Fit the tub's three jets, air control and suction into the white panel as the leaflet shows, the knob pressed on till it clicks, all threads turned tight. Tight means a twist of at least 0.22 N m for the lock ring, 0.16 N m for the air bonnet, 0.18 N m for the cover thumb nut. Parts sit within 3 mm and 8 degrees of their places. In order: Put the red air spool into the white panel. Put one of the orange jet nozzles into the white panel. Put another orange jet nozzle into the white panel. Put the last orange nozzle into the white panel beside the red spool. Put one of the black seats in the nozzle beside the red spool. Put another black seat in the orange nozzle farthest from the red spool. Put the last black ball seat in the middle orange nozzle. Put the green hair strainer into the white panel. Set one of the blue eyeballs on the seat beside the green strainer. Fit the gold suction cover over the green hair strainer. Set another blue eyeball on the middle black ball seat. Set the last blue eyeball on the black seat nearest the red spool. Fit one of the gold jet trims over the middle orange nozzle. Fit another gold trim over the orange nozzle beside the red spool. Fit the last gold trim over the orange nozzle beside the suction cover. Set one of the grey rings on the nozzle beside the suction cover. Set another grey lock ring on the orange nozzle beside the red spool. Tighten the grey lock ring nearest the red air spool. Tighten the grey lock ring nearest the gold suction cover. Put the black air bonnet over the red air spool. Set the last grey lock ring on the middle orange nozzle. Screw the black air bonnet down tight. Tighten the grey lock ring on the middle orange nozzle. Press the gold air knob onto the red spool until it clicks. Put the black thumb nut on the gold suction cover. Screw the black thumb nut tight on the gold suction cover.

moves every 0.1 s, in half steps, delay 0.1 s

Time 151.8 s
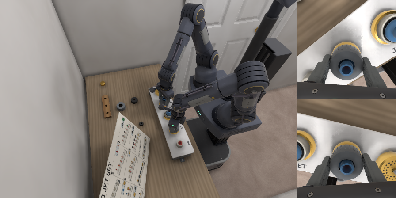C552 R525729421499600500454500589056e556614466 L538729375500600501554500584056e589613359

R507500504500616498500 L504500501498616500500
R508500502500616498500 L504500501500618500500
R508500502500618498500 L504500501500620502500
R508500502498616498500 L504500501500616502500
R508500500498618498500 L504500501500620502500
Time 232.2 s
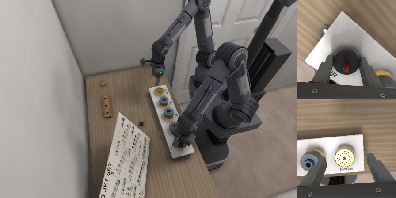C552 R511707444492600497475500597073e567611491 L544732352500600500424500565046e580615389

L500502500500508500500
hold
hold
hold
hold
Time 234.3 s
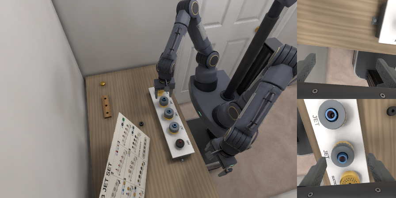C552 R524713417501600495403500477073e550617482 L576707319492600499472499596110e620605371

R515508478502390502500e464524495
R513508478502392502500
R513508478502392502500
R513508478500392502500
R513508478500392502500
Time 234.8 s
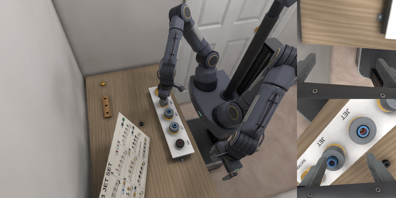C552 R527715410503600499464500407073e541623480 L579707316491600498475500597110e620605371

R511508476500390502500
R511508476500390502500
R511510478498392502500
R513510478498392502500
R513510476498390502500
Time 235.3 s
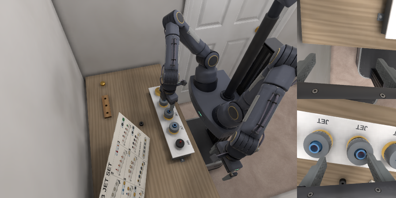C552 R529717404502600501557500418073e533630476 L579707316491600498475500597110e620605371

R511512476498396502500
R510522480498418502500
R509534484498444502500
R508546491500470500500e478530485
R505548497500490500500
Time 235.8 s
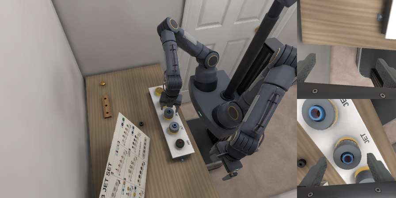C552 R532721398500600500599500483073e527638472 L579707316491600498475500597110e620605371

R502534500
R502512502
hold
R502502502
hold
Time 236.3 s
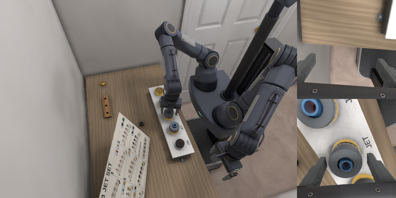C552 R532728398500600500599500488073e524642470 L579707316491600498475500597110e620605371

hold
hold
R499502504 L501500504
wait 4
R502502500500500500460
R502502500500500500460
R502500502500500500460
R502500502
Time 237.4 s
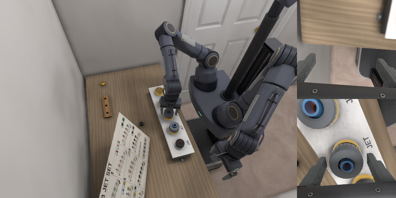C552 R532728398500600500599500488073e524642470 L579707316492600498475500597110e620605371

R502502502500500500460
R502502500500500500490
R502502500500500500490
R502502502498500500490
hold
R502502502500500500500
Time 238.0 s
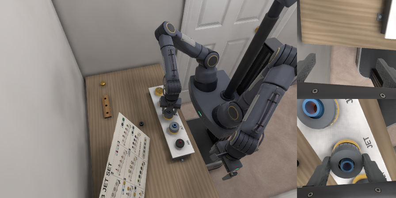C552 R532728398500600500599500488056e524642471 L579707316492600498475500597110e620605371

hold
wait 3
R502504502500508500500
R502506502500546500500
R502506502500588500500
R502506502500614500500
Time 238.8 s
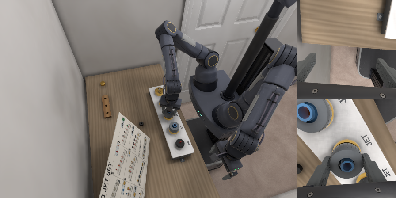C552 R532728398500600500595500468056e525641470 L579706316491600498475500597110e620605371

R502506502500618500500
R502506502500620500500
R502506502500618500500
R502506500500618500500
R502506500500618500500e523478486
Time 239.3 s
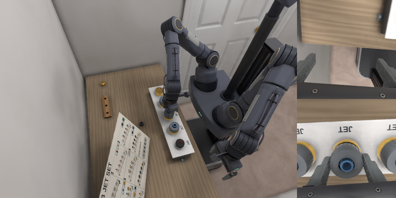C552 R532728398500600500521500402056e532633467 L579707316492600498475500597110e620605371

R502506500500620500500
R502506500500618500500
R502506500500618500500
R502506500500620500500
R502506500500618500500
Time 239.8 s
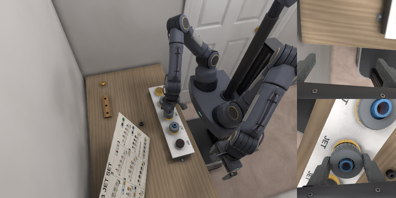C552 R532728398500600500426500433056e538627463 L579707316492600498475500597110e620605371

R502506500500618500500
R502506500500620500500
R502506500500620500500
R502506500500620500500
R502506500500618500500
